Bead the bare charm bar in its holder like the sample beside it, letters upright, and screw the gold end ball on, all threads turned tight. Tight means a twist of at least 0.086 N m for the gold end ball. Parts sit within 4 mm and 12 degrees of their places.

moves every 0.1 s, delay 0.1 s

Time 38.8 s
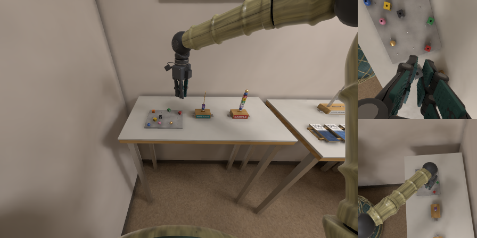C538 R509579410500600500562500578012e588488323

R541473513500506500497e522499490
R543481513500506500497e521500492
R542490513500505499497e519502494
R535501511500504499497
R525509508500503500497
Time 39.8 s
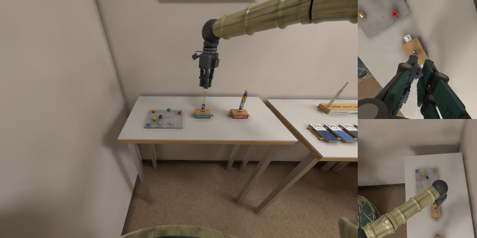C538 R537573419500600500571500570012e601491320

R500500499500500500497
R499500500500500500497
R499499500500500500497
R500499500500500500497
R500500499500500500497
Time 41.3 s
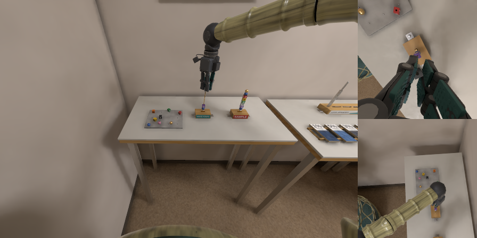C538 R538577416500600500571500570012e602490319

R499502500500500500497
R499500499500500500497
R500499500500500500497
R500499500500500500497
R500500500500500500497
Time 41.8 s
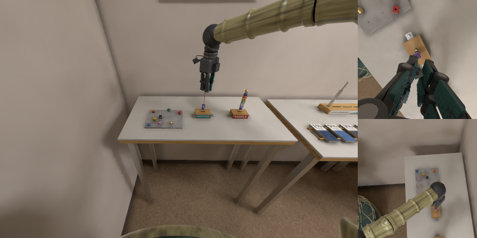C538 R538577416500600500571500570012e602490319

R500500500500500500497
R500500500500500500497
R500500499500500500497
R500500499500500500497
R500499500500500500497
R500499500500500500497
R499500500500500500497
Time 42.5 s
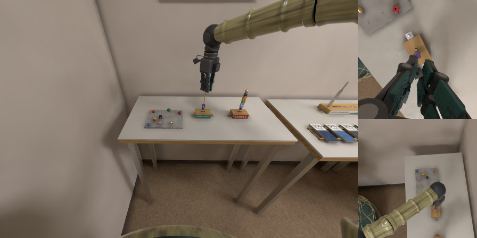C538 R538577416500600500571500570012e603490319

R499506500500500500497e503504502
R499516500500500500497e504507505
R500526500500500500497
R500532500500500500504
R499532499
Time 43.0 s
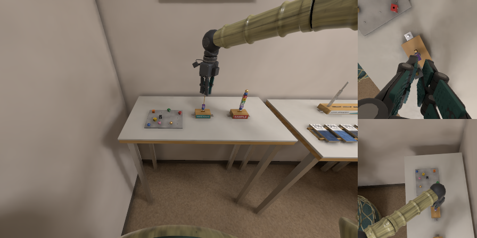C538 R538584416500600500571500570012e603493321

R499527500
R500520500
R500514499e503506504
R500507500
R500502500
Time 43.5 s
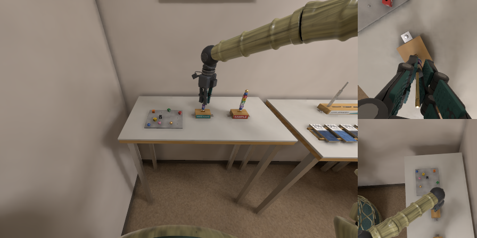C538 R538597416500600500571500570012e603497324

hold
hold
hold
R500500500500500500518
hold
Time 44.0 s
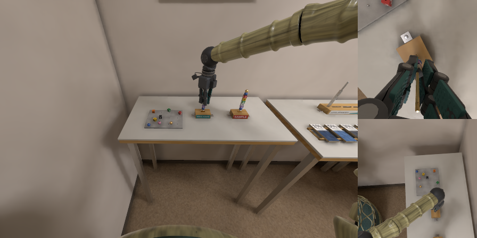C538 R538598416500600500571500570012e603497324

hold
hold
hold
hold
R499486500
R499472500
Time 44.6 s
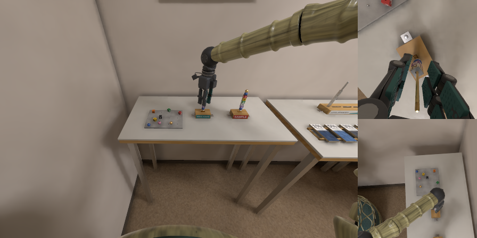C538 R538597416500600500571500570030e603497324

R499458499
R498454499e499488488
R488457502e492490494
R476469504500499500500e482493502
R462487507e472497511
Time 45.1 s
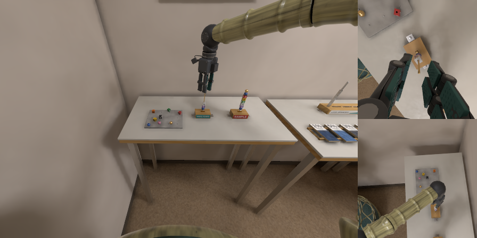C538 R535576417500600500571500570030e602491320

R453505508500499500500e467503517
R453518509e466508521
R456525508500499500500e468511521
R458529507e469513520
R460531507e470515520
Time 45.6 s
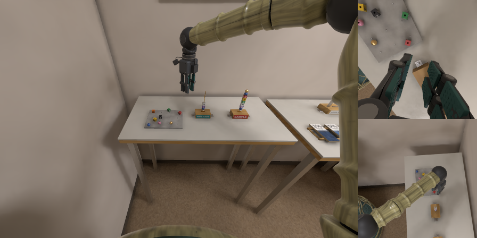C538 R511582420500600500570500572030e585493328

R460532507500499500500
R462533507
R465533506501499501500
R470532505
R479529503
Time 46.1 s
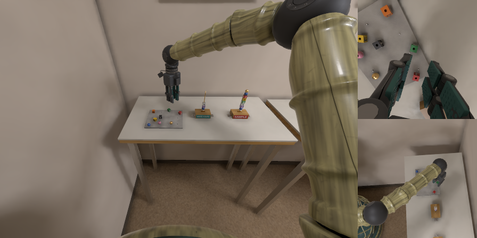C538 R490601424500600500569500573030e566503340

R487526502e491514510
R494518501
R499512500
R500506500
hold
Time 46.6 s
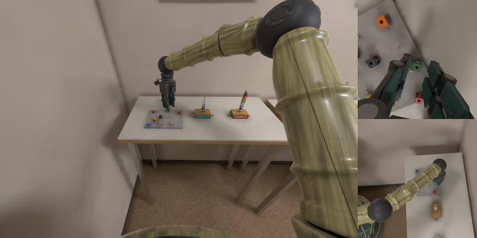C538 R486610425500600500569500573030e562508343

hold
hold
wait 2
R500499499
hold
hold
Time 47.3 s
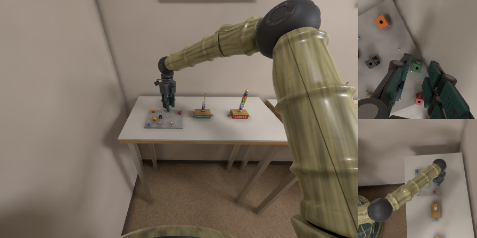C538 R486610425500600500569500573030e563508343

hold
R500507500500499500500
R501514499
R501515499
R500510500
R499504500
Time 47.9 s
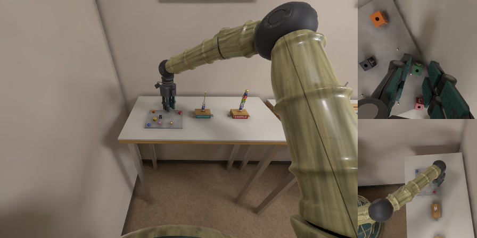C538 R487615425500600500568500573030e562509343

hold
R500500500500500500480
hold
hold
hold
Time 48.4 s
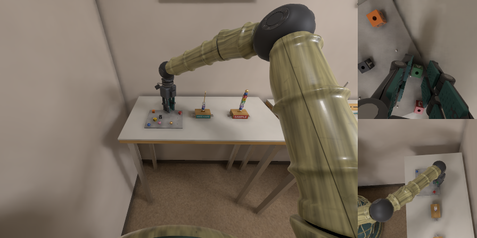C538 R487616425500600500568500573015e562510344

hold
hold
R500486499
R501472499500502500500e504489493
R508460498500508500500e508483488
R517457497500514500500e511477484
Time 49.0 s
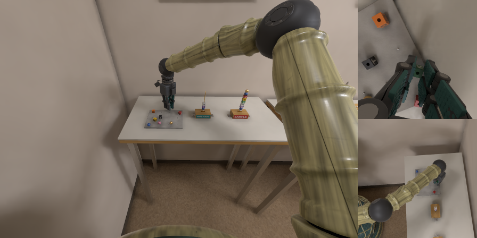C538 R487608424500600500570500571016e564505341

R528459497499517500500
R534462496499517500500
R536464495500517500500
R536464494500518499500
R536464494499517499500e519481479
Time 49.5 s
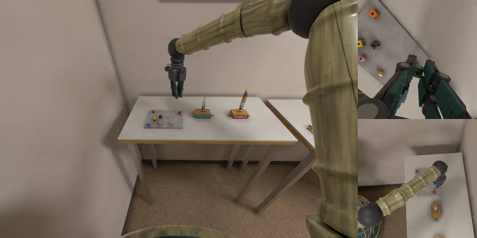C538 R501589423499600501587500549016e572494332

R537465495499517499500e520483480
R540469496499517500500e520484479
R542473495500517500500e520484479
R542481494500517499500e521487480
R542491494500515499500
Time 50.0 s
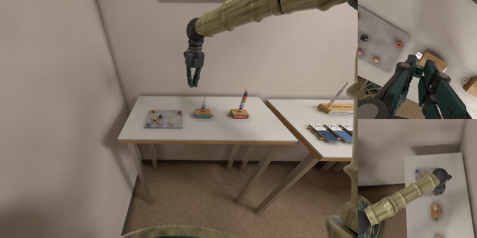C538 R523571420499600500598500519016e584484320

R535502496500512500500
R525509497500508500500
R514511498
R504509499
R501506500
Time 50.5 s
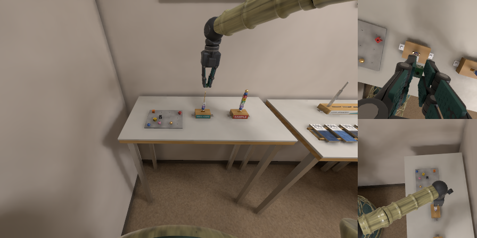C538 R539572418500600500600500500016e592482315

R500503500
R500500500500501500500
hold
hold
hold
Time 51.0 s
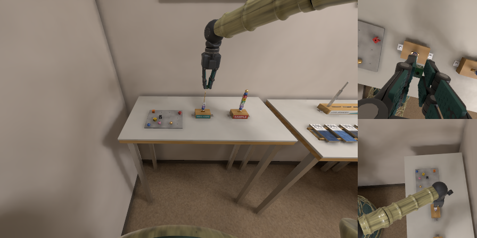C538 R539573418500600500600500499016e592482315

R499501499
R498502497
R497503496
R497503495
R497503495
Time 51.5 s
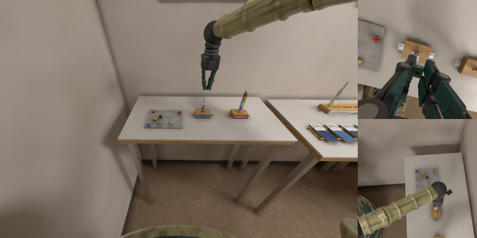C538 R538575417500600500600500499016e591482314

R498503496
R498504498
R499505500
R500504500
R500503500
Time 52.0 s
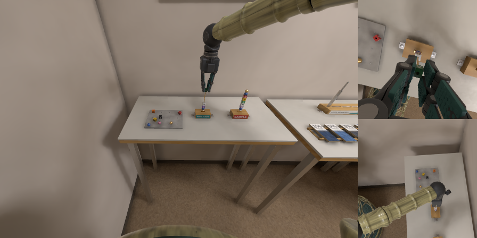C538 R538577416500600500600500499016e591482314

hold
hold
R499512500e503506505
R500525500
R501532500
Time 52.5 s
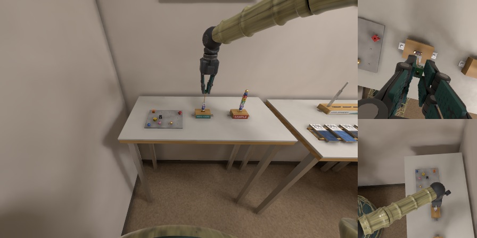C538 R538581416500600500600500499016e592483315

R500530500
R499523499
R499515499
R500507500
R500502500
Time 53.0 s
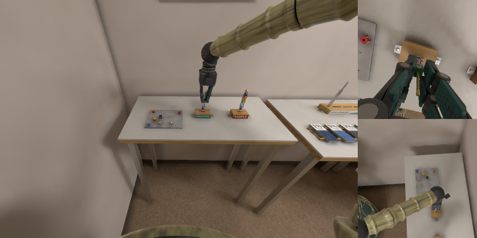C538 R538593416500600500600500499016e591486319

hold
hold
R500500500500500500514
hold
hold
hold
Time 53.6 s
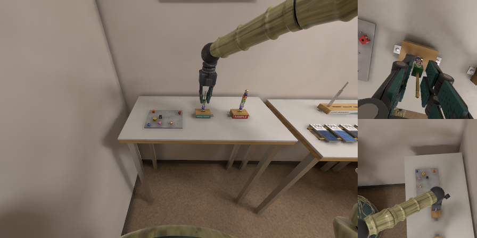C538 R538594416500600500600500499030e591486320

hold
hold
R500486500
R499471500500499500500e503493492
R498458499500497500500e504491489
R495456498500494500500e502491489
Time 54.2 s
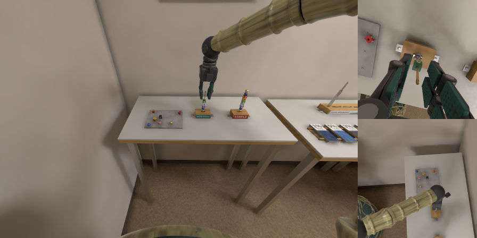C538 R538586416500600500600500500030e592485318

R480466496500490500500e494493494
R464482492499485500500e486497502
R453499491499483499500e481501508
R451510490500483499500e480504512
R453517490500483500500
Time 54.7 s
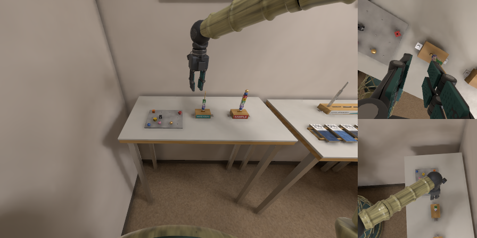C538 R519575412501600500596499527030e585483317

R454520490500483501500
R454523490500483501500
R455524491500483501500e480511516
R456524491500483500500e480513517
R456524491500483500500e478514517
